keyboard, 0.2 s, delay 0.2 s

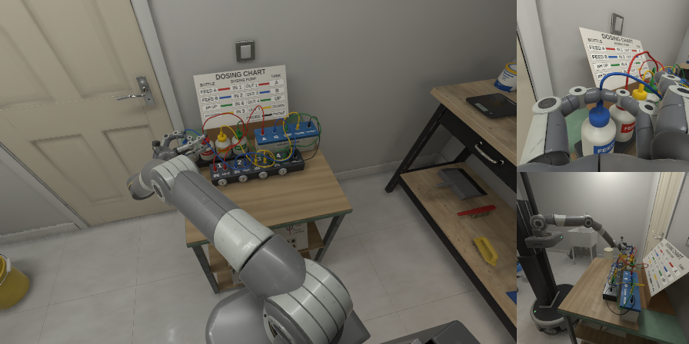R -304 716 797, 45 -11 89, 89 0 -45, 0, tips 0 -14 159, 30 95 176, 0 5 162, -30 95 177. Base. Head -28 50. Camera 1662, 0 77 64, 100 0 0

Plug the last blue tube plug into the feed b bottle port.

> a2 f4 s1
